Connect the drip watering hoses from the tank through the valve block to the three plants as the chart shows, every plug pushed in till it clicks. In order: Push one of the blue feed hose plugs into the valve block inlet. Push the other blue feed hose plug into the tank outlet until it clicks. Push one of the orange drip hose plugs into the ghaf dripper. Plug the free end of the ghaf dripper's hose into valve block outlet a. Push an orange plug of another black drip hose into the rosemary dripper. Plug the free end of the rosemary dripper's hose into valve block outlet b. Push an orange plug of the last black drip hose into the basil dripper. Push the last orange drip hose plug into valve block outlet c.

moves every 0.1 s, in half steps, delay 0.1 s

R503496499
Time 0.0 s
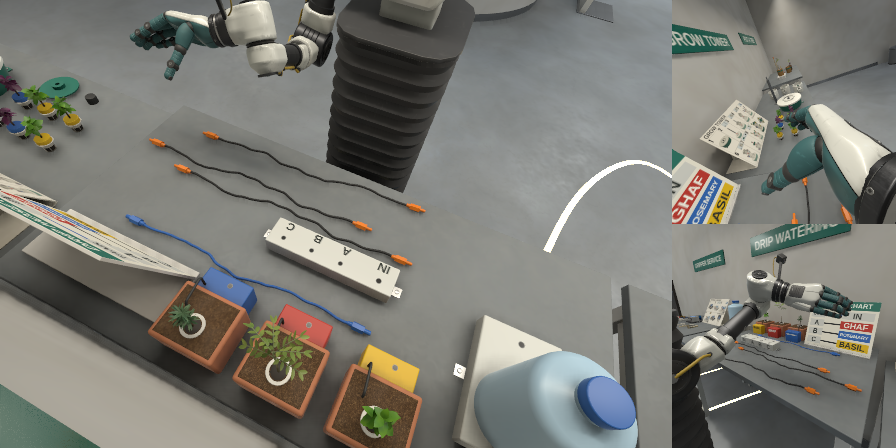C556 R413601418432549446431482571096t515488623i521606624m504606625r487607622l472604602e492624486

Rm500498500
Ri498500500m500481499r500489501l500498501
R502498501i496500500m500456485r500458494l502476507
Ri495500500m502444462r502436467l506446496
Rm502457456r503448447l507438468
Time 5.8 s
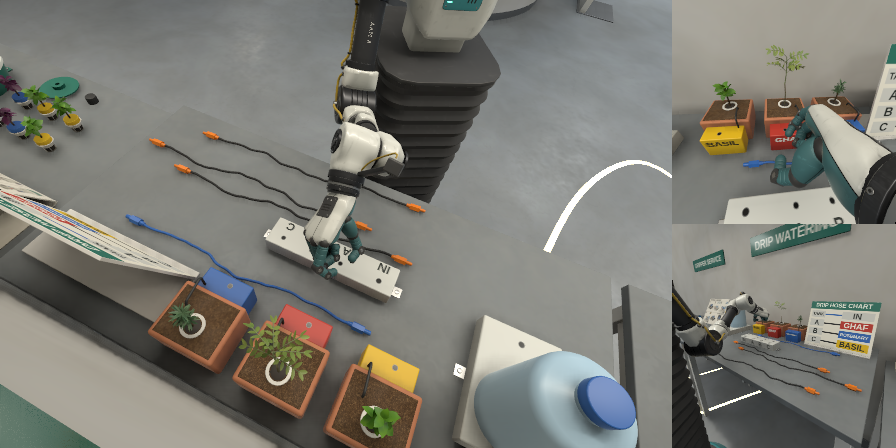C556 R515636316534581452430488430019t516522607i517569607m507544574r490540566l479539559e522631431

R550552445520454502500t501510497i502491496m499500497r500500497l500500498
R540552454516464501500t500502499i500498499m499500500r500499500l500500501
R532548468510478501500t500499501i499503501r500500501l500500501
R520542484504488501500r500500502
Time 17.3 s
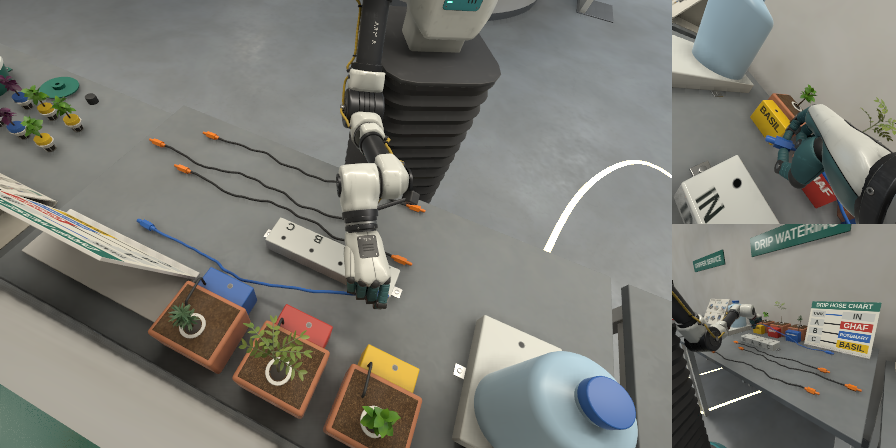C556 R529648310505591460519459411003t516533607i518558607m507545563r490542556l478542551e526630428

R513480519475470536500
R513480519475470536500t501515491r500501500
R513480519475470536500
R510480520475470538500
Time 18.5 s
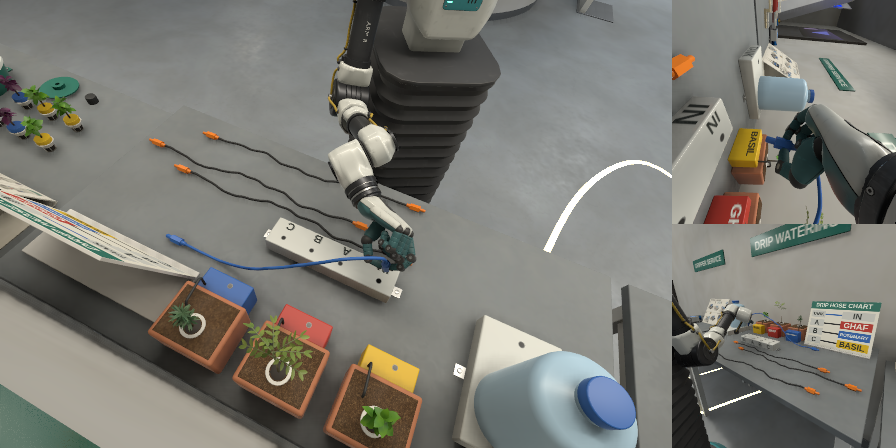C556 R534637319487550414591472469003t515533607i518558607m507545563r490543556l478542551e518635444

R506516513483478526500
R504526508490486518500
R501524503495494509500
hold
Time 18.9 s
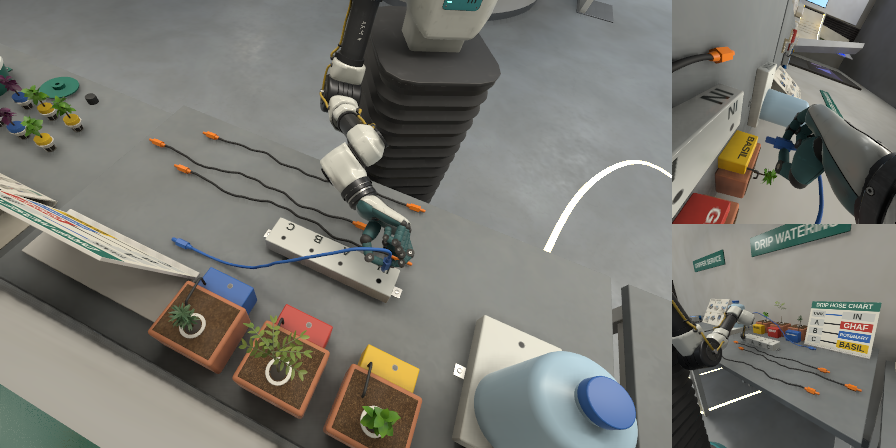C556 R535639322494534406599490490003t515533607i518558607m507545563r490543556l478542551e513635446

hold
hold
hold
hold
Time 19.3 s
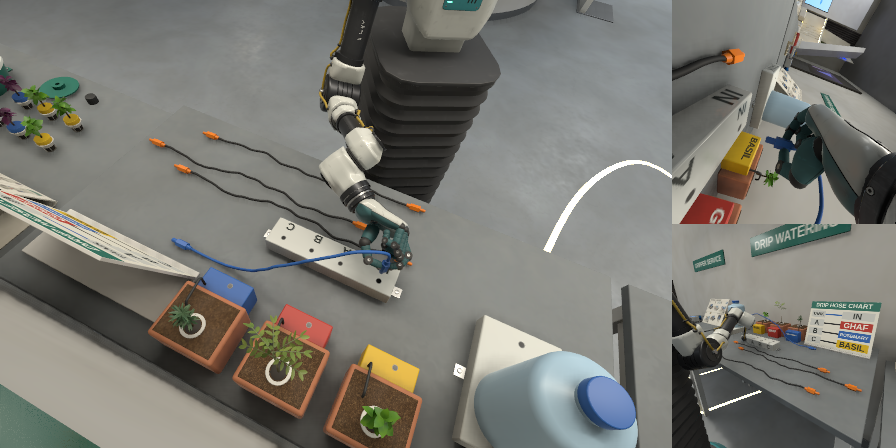C556 R535641322494533406599492491003t515533607i519558607m507545563r490543556l478542551e513635447

hold
hold
hold
hold
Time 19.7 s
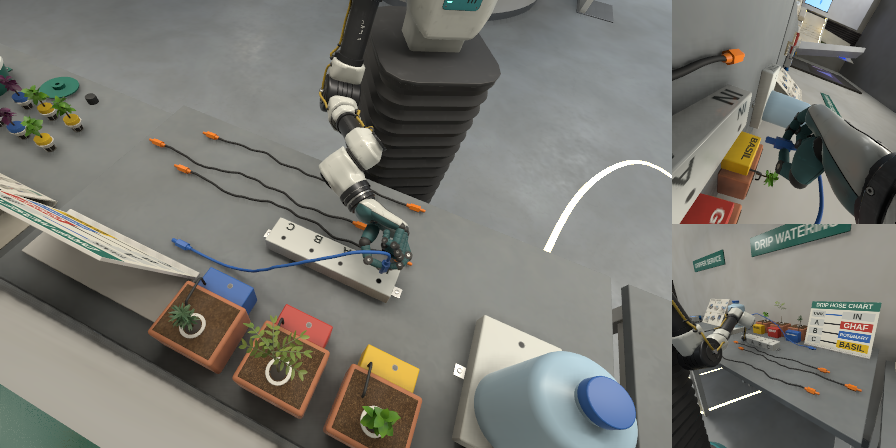C556 R535641322494533406599491491003t515533607i519558607m507545563r490543556l478542551e513635447

hold
Rt501514491i503485491
hold
hold
hold
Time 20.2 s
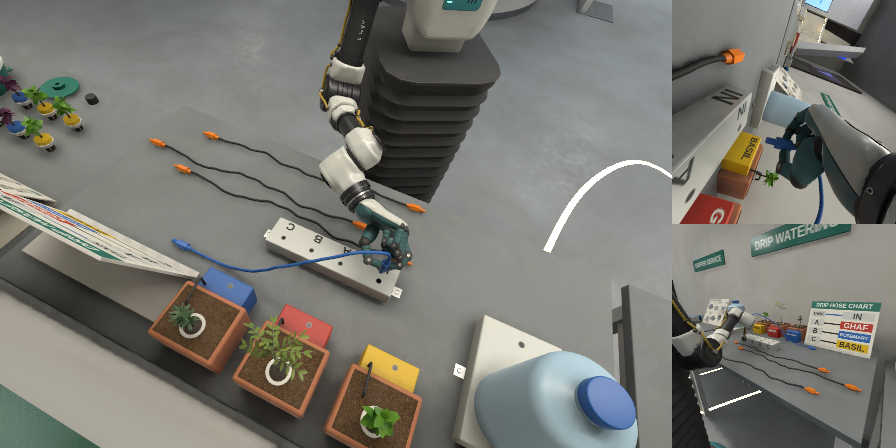C556 R535641322494533406599491491002t513534606i519558607m507545563r490543556l478542551e513635447

hold
hold
Rt507515492i502486492
hold
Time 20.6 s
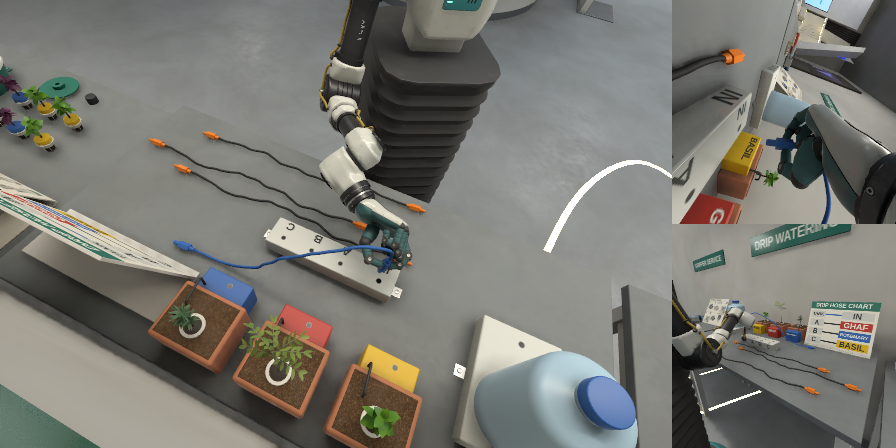C556 R535641322494533406599491491002t512534606i519557607m507545563r490543556l478542551e513635447

hold
hold
hold
hold
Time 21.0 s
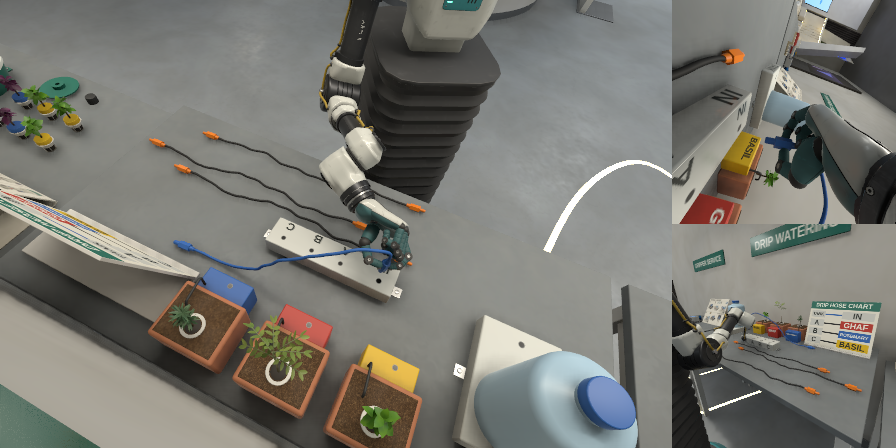C556 R535641322494533406599491491002t515534606i521558607m507545563r490543556l478542551e513635447

R501508503
R501518503503500499500
R504526501
R504524501501500498500
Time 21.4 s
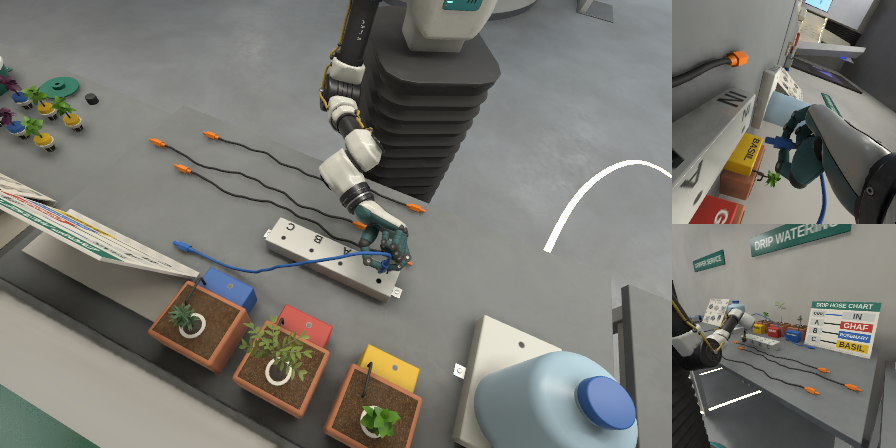C556 R535643322494534406599491491002t515534606i521558607m507545563r490543556l478542551e513635447

R504524501501500498500
R502522501503500499500
R504520501
R502516501503500499500
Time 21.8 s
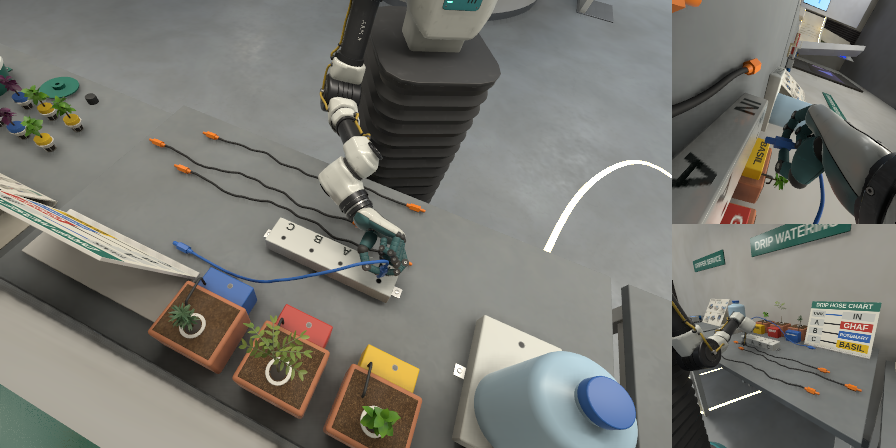C556 R535649322495535407599490491002t515534606i521558607m507545563r490543556l478542551e513635447

R502514501
R502512501501500498500
R501512503499498496500
R501514503500500494500
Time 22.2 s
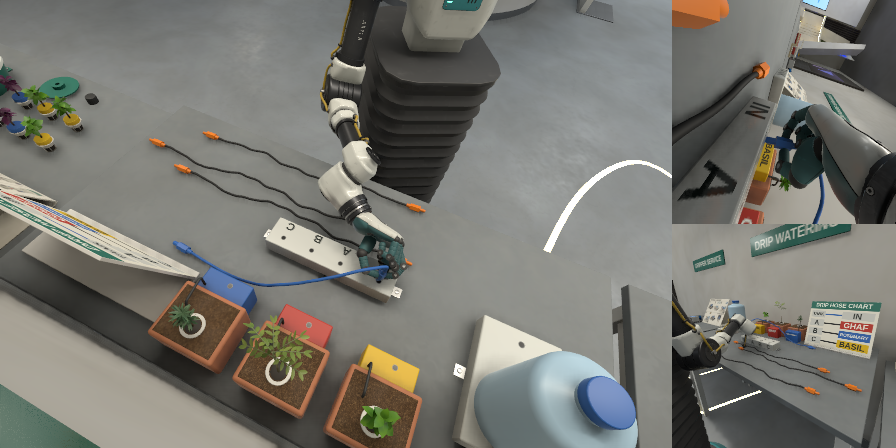C556 R535652321495536407599489490002t515534606i521557607m507545563r490543556l478542551e513635447

R499514502
R501514504
hold
hold
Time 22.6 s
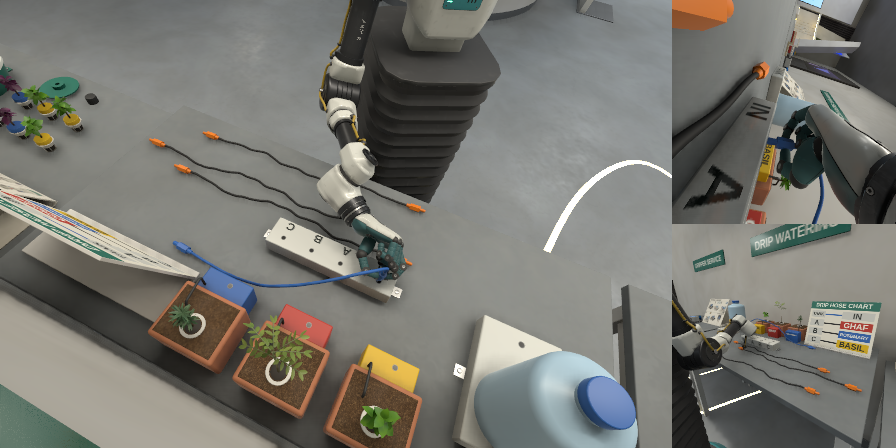C556 R535653321496535407598485490002t513534606i521558607m507545563r490543556l478542551e512635447

hold
hold
hold
R501504503501498503500
R504496501501498504500
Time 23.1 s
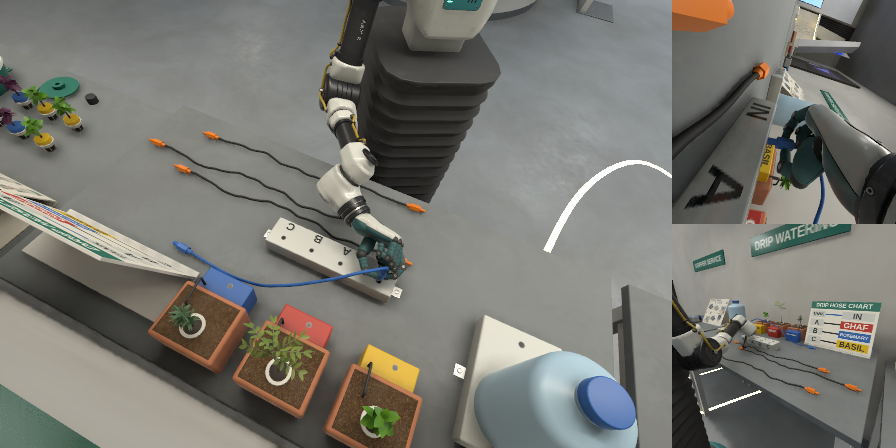C556 R535653321496536407598485490002t513534606i521558607m507545563r490543556l478542551e512635447

R504488501500500506500
R504484499501500504500
R503484499
R502490501499500502500
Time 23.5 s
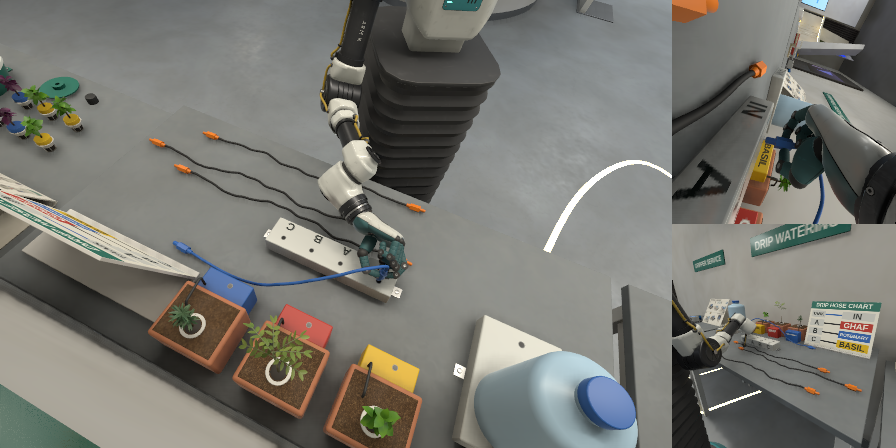C556 R536651321496536407599488491002t515534606i521558607m507545563r490543556l478542551e513635447

hold
hold
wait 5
R501496498504500493500
R499496496509500486500
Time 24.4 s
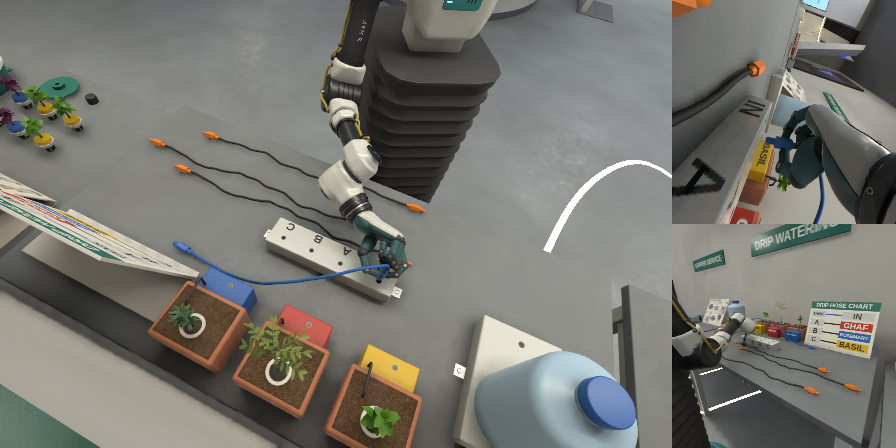C556 R536650321495536407599489491002t515534606i521558607m507545563r490543556l478542551e513635447

R499496496511502485500
R499496496511502487500
hold
hold
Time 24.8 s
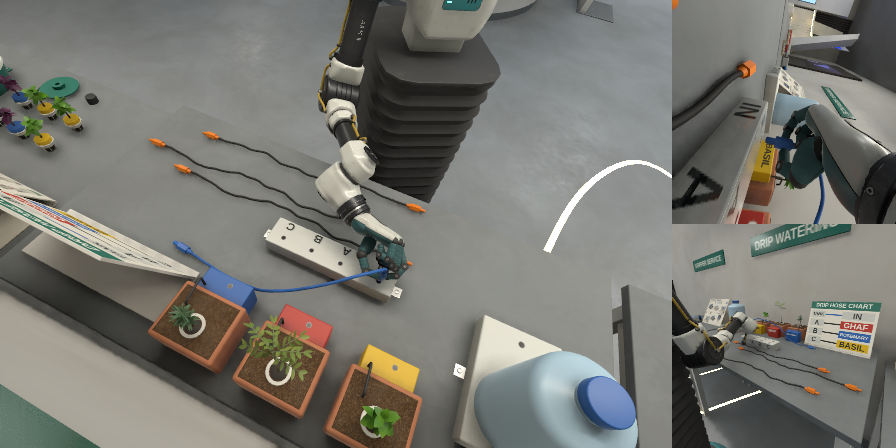C556 R535651320498543410597480489002t515534606i521558607m507545563r490543556l478542551e512634444

hold
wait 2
R501504503
R501510503498500499500
R501510503
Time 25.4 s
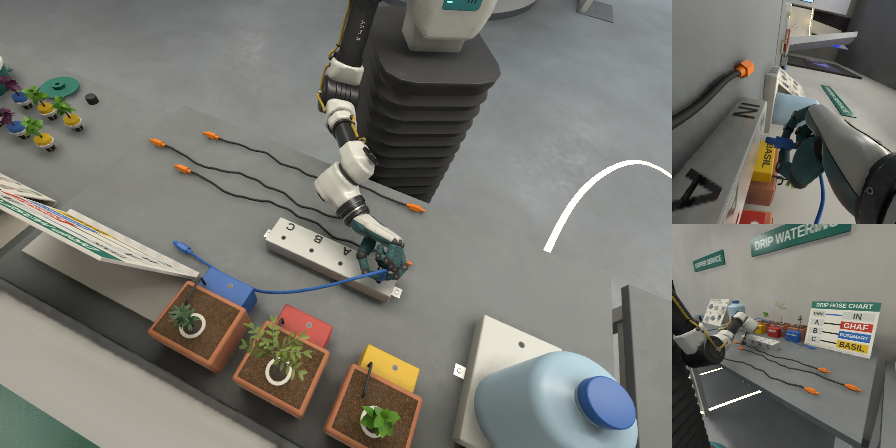C556 R535651320499544410597479489002t515534606i521558607m507545563r490543556l478542551e511634444

R501508503
R502504507
R503502509
R503506509499500496500
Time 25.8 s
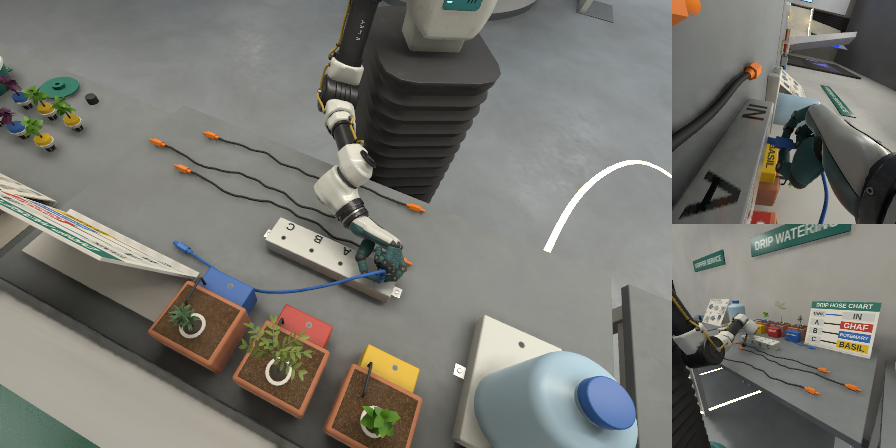C556 R535653320499543410597479489002t515534606i521558607m507545563r490543556l478542551e511634445

R502508507500500494500
R501508504
hold
hold
